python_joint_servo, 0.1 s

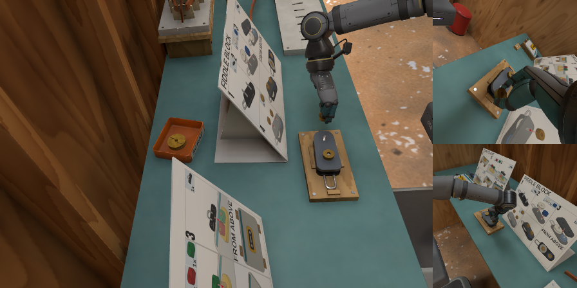R joints -5 32 -23 84 46 85 -123, 487 7 88, 0 -1 -100, -8 100 -1, 12, tips 13 22 104, 13 56 105, 5 37 53. Torso joints 462. Base. Camera 677 622 724, 10 -65 -76, -99 -2 -12
arm.servo_j([-0.086, 0.555, -0.405, 1.469, 0.804, 1.479, -2.151])
arm.gripper.move(0.012)
arm.move_thumb(0.013, 0.022, 0.104)
arm.move_index(0.013, 0.056, 0.105)
arm.move_middle(0.005, 0.037, 0.053)
torso.move(0.462)
base.move(0.000, 0.000, 0.000)

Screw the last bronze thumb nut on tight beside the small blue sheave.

arm.servo_j([-0.106, 0.770, -0.277, 1.113, 0.623, 1.780, -2.436])
arm.gripper.move(0.000)
arm.move_thumb(0.014, 0.035, 0.101)
arm.move_index(0.015, 0.043, 0.102)
